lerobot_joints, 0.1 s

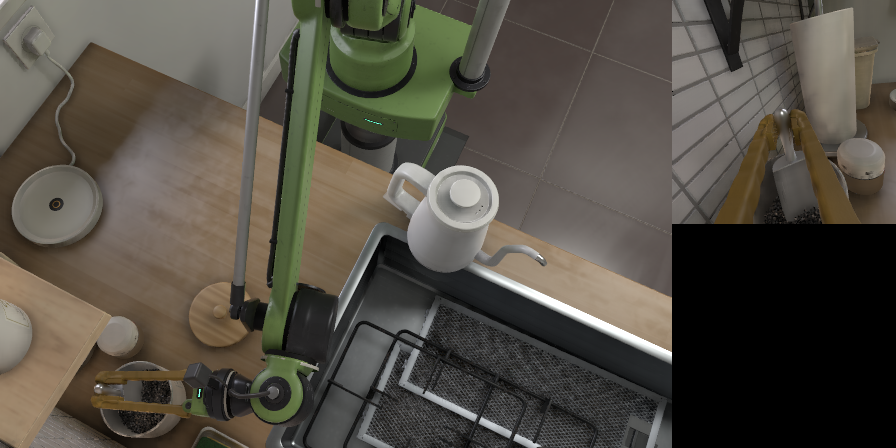R joints -15 37 132 -82 81 -89, 869 -34 143, 40 -91 -14, -92 -40 -2, 12. Torso joints 172. Camera 791 294 1004, -31 -16 -94, -45 90 -1
{"j1.pos": -15.3, "j2.pos": 37.3, "j3.pos": 131.6, "j4.pos": -82.2, "j5.pos": 81.5, "j6.pos": -89.1, "grip.pos": 12, "t1.pos": 172.5}

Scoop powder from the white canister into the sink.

{"j1.pos": -15.7, "j2.pos": 36.3, "j3.pos": 130.6, "j4.pos": -79.1, "j5.pos": 82.0, "j6.pos": -89.7, "grip.pos": 0, "t1.pos": 172.4}
